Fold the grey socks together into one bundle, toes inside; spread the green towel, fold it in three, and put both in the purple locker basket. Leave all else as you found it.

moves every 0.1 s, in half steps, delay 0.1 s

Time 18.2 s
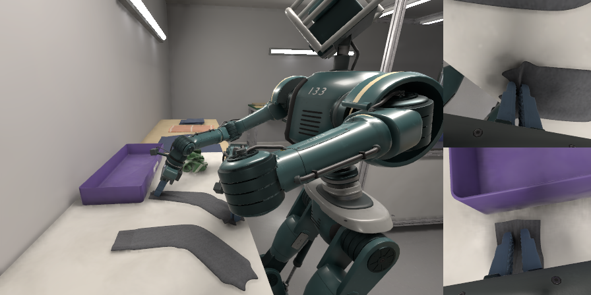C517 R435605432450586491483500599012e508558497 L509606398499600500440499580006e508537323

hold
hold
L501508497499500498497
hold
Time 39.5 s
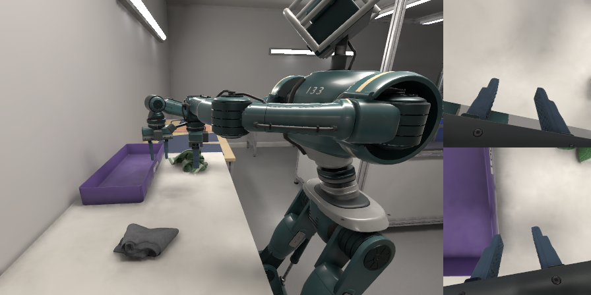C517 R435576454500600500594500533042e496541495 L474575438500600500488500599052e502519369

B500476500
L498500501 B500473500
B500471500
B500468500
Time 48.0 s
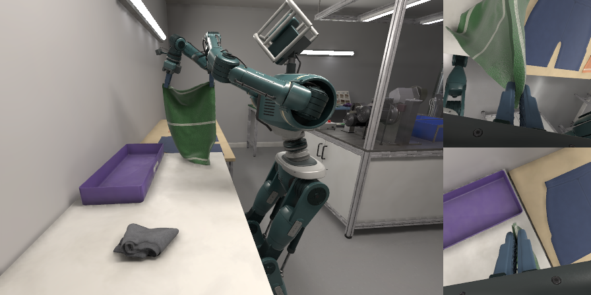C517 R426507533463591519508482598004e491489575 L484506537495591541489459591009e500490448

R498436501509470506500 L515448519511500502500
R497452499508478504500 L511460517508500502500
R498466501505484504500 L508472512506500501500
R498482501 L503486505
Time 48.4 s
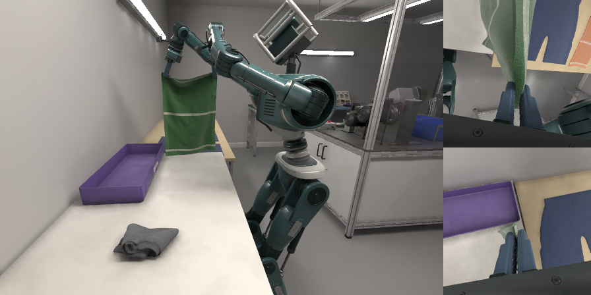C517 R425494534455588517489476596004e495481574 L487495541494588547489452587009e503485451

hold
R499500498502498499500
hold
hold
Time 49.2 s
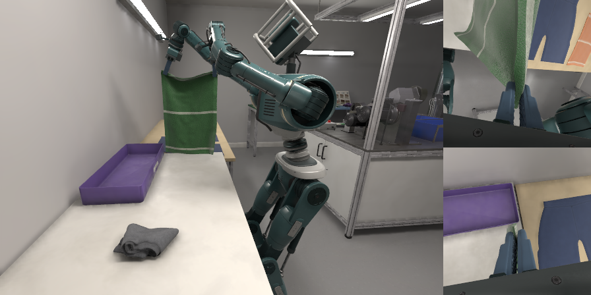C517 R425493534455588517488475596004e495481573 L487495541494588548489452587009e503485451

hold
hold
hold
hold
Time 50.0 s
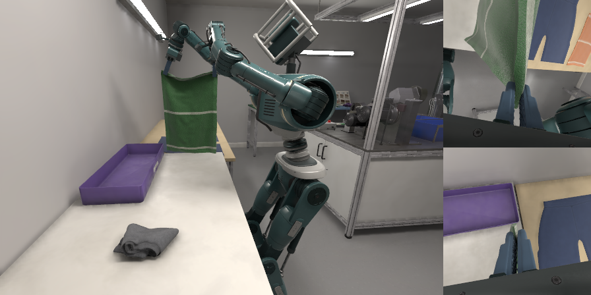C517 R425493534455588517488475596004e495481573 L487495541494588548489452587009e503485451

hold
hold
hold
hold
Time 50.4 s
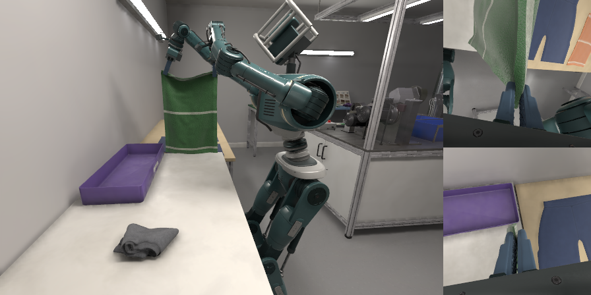C517 R425493534455588517488475596004e495481573 L487495541494588548489452587009e503485451

hold
hold
hold
hold
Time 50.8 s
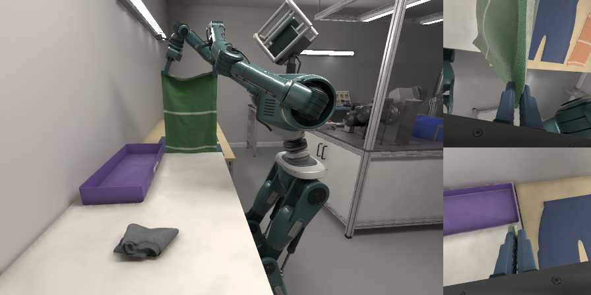C517 R425493534455588517488475596004e495481573 L487495541494588548489452587009e503485451

hold
hold
hold
hold
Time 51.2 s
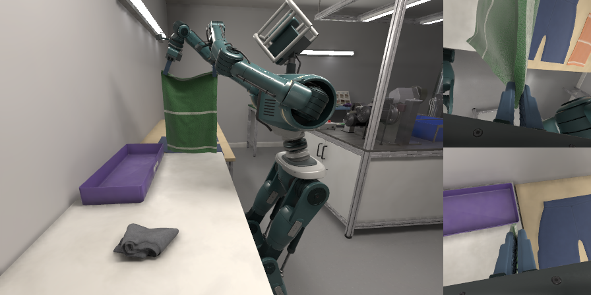C517 R425493534455588517488475596004e495481573 L487495541494588548489452587009e503485451

hold
hold
hold
hold
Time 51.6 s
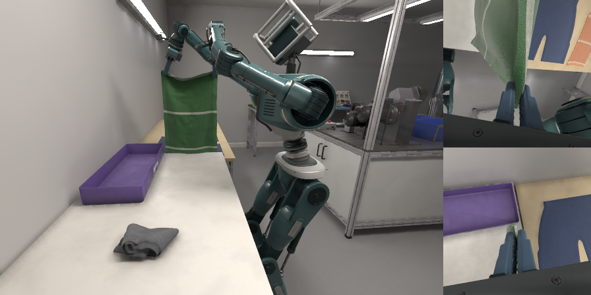C517 R425493534455588517488475596004e495481573 L487495541494588548489452587009e503485451

hold
hold
hold
hold
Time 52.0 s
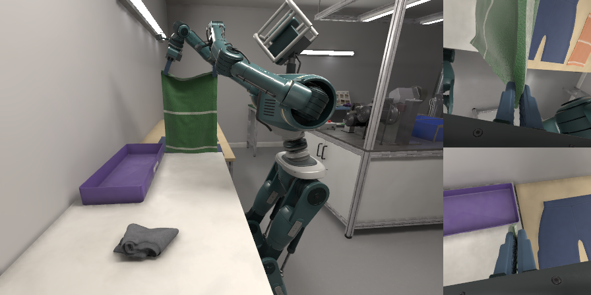C517 R425493534455588517488475596004e495481573 L487495541494588548489452587009e503485451

hold
hold
hold
hold
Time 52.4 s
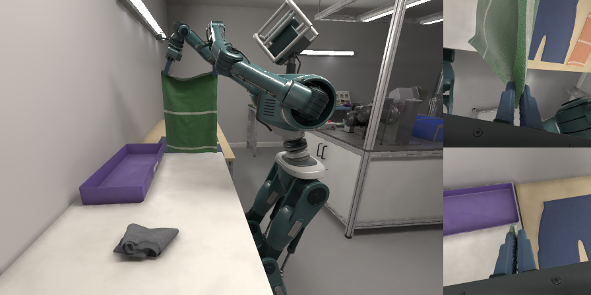C517 R425493534455588517488475596004e495481573 L487495541494588548489452587009e503485451

hold
hold
hold
hold
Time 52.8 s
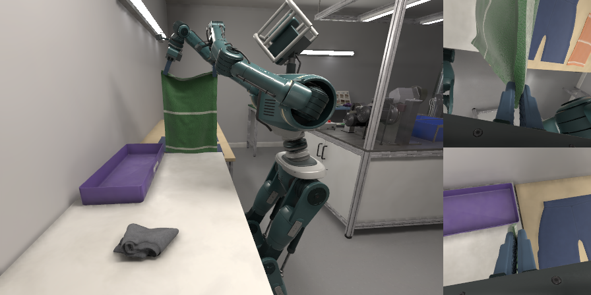C517 R425493534455588517488475596004e495481573 L487495541494588548489452587009e503485451

hold
hold
hold
hold
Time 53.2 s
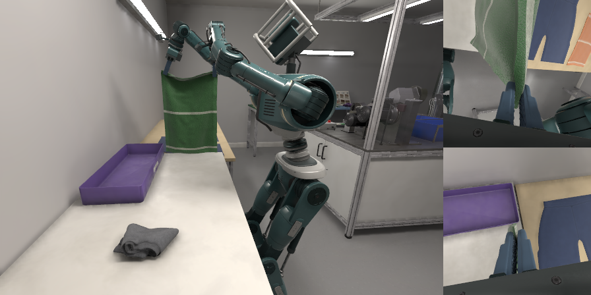C517 R425493534455588517488475596004e495481573 L487495541494588548489452587009e503485451

hold
hold
hold
hold
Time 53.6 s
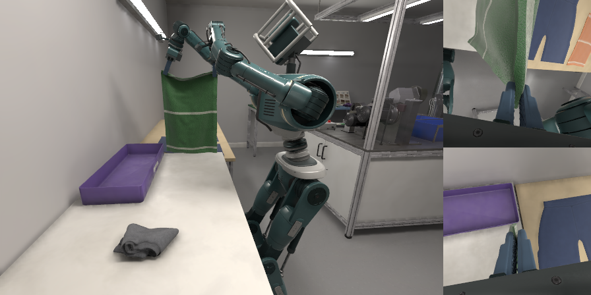C517 R425493534455588517488475596004e495481573 L487495541494588548489452587009e503485451

hold
hold
hold
hold
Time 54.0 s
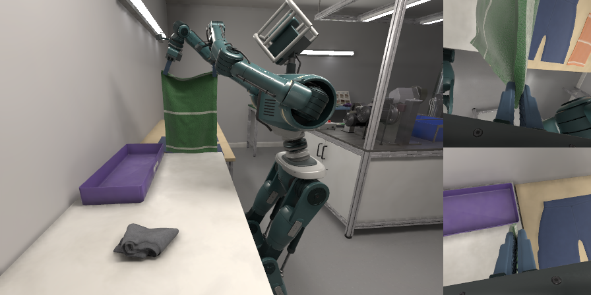C517 R425493534455588517488475596004e495481573 L487495541494588548489452587009e503485451

hold
R501512487498500501500 L501510487497500499500
R504526473496500501500 L504524473492500498500
R506542455494500499500 L504536456489500498500
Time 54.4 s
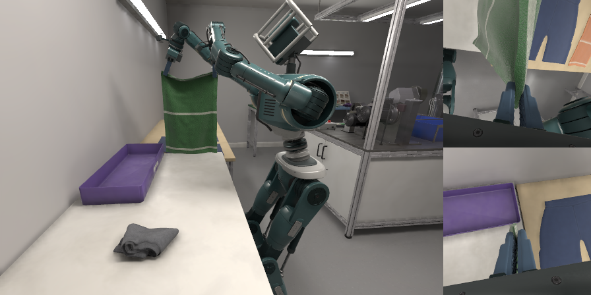C517 R425495532455588516488476596004e495481573 L488496540494589546489453588009e502485451

R508552444492500498500 L507544442486498497500
R508562434492498498500 L509554431483500497500e481518447
R508568427490498500500 L510562428482500498500e484520444
R510570426490500500500 L510568426482500498500
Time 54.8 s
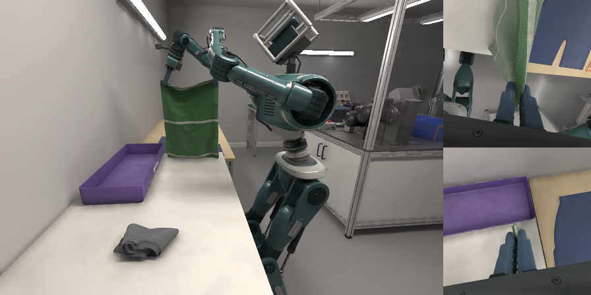C517 R427509517456589510488483598004e490487571 L489508525495594535488465593009e498490438

R508570427490500500500e483522478 L509570424483500497500
R508568427490498500500 L509570424486500497500
R508568427488498501500 L510570426486500497500
R510568426489500502500 L510570426486500497500
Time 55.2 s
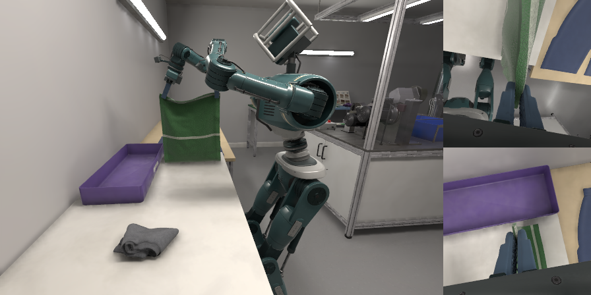C517 R429524501456590504487490599004e486492565 L492524509496597525488475596008e495498425

R510568426489500502500 L508570427486500497500
R508570427490500500500 L510570426487500499500
R508570427490498500500e485530464 L510570426489500498500
R508568427489500502500e488526460 L510568426488500496500
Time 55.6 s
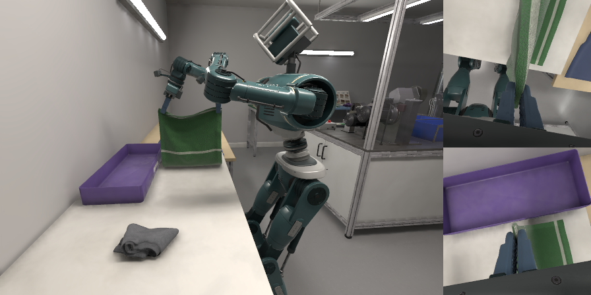C517 R431539486455589498487496599004e482499557 L493539493497599516488484598008e496507412

R508568427489500502500 L510568426486500497500
R508568427488500501500 L510570426487500499500
R508568427488500501500 L510570426487500499500
R508568427488498501500 L508570427489500498500e526528442
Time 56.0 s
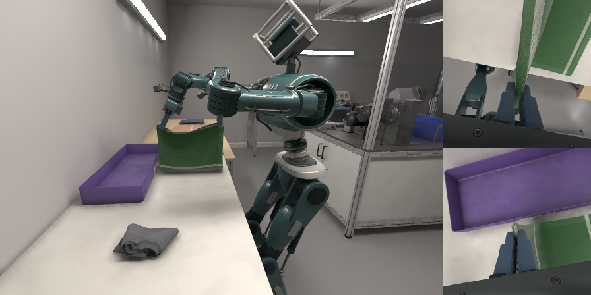C517 R433554470455589491488504599004e480507547 L496554477499600507488493599008e499515399

R510568428488498501500 L508570427489500498500
R510568428487500502500 L510568426492500498500
R510568428486500500500e501542451 L510568426494500499500
R508568430484500501500 L508570427
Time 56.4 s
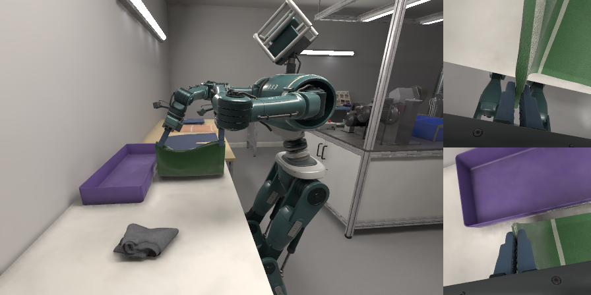C517 R435568454455588483487513598004e480516536 L498569461500600501488499599008e507522386

R508568430484500501500 L510570428
R509566431483500500500 L510568428
R509566431481502501500 L510568428
R509564431482502502500e517540450 L510566428
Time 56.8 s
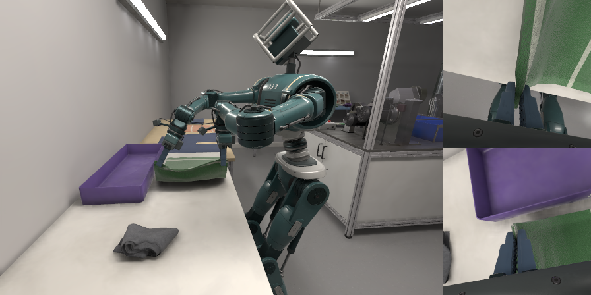C517 R437583439455585473488525596004e482527526 L499584445500600501488500599008e521529373

R509560431484500501500 L510562428
R507552432483500500500 L509554431
R508546434484500498500 L507548432
R508538437486500500500 L508540434
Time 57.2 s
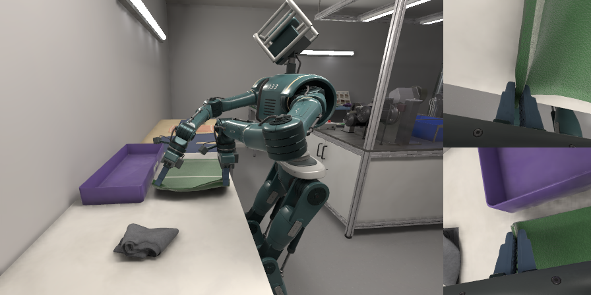C517 R439594426455582464488534593004e486533518 L501595432500600501488499599008e532531365

R507534439486500500500 L508534437
R507528449487500499500 L507528447
R504518463490500500500 L506520462
R502508482 L502510482498500501500
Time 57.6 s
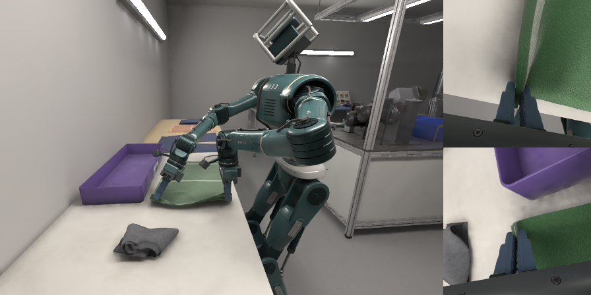C517 R440601413455578457489543590004e495541505 L503602419500600501488499599008e546530359

R501502494
L500500500
hold
R500500500500500500538 L500500500500500500534
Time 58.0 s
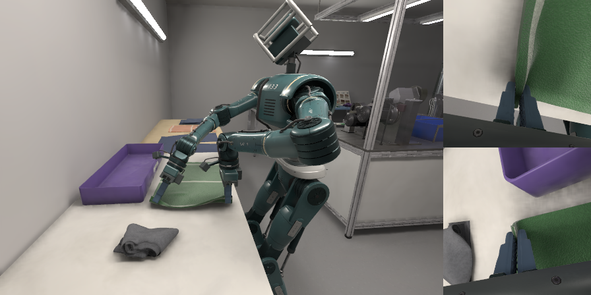C517 R441601413455578456488544589004e495541504 L503603418500600500488500599008e546530359

hold
hold
hold
hold
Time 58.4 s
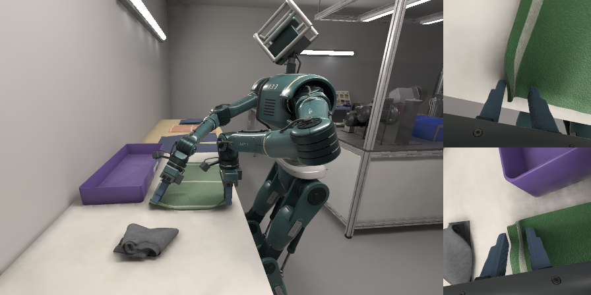C517 R441601413455578456488544589035e495541504 L503603418500600500488500599042e546530359

hold
R500498500 L500496500
R500480500 L500480500
R498462504 L499462503e497482499
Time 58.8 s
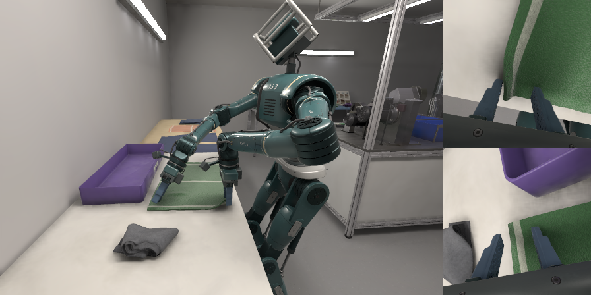C517 R441600413455578456488544589042e495540504 L503601418500600500488500599042e546530358

R497446524507500500500 L495446525e477482506
R494444548514500500500e465456541 L493444553e451490516
R490456574522500500500e462454555 L489456580
R488472593529500500500e467460558 L488472597
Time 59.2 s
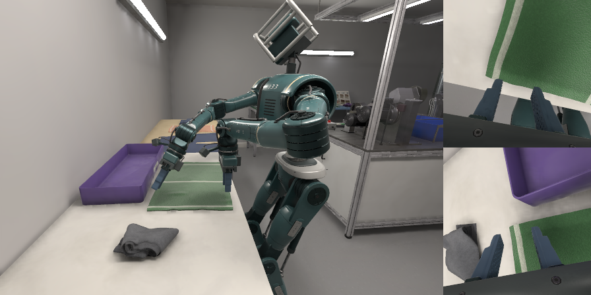C517 R439589422455581464488535593042e488532513 L502590428499600500488500599042e537528362

R488480600532498500500e472466558 L487478605
R489480602531498499497e476468557 L485480607502500499497
R490484606528500498497e478472561 L489484609
R491490608523502499500e481476568 L491490608500500500500
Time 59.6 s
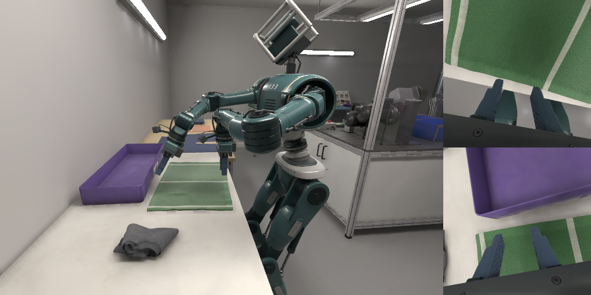C517 R437585441455587479488517598039e483527522 L499586448500600500488500599039e520529373

R493500611516502499500e484486583 L492498607500502500500
R496506612509504499500e488492593 L496506604500504500500
R496512612505504497500e494494595 L498510600501504502500
R496512612505504497500e501494594 L498510600501504502500
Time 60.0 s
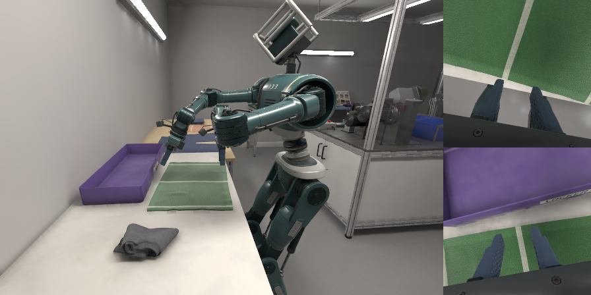C517 R435585468455589490490507599039e479523545 L498587474500600499490501599039e501533398

R497510610505504497500e507494592 L496510602501504502500
R497510610505504497500e513496590 L499510602500504500500
R496510609505504497500e518492587 L498508600502504499500
R496510609506504498500 L498510600502504499500
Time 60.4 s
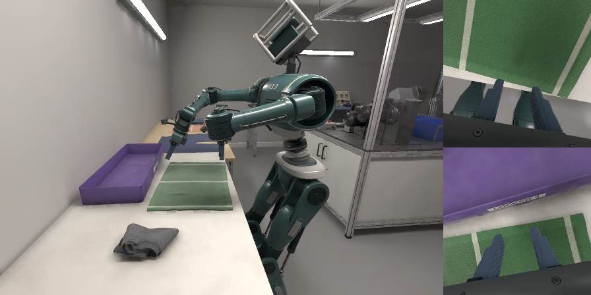C517 R435587488456590493492504600039e481522560 L497588493500600499492501600039e496534415

R496508602504504499500 L496510594501504502500
R497508592503504498500 L497508584501504502500
R499508570 L499506566
R499506549503502498500 L500504546501502502500
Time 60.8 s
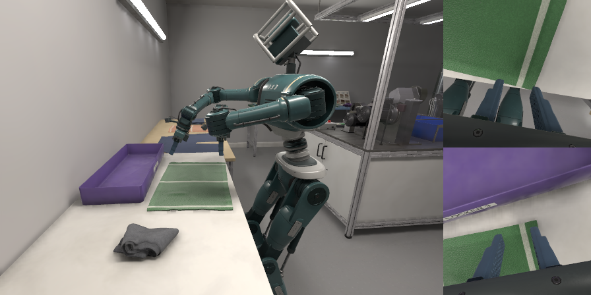C517 R434589511457590497495501600039e487521580 L497590514500600500495500600039e495536438

R500502524 L498502523
R500500507
R500500500
hold
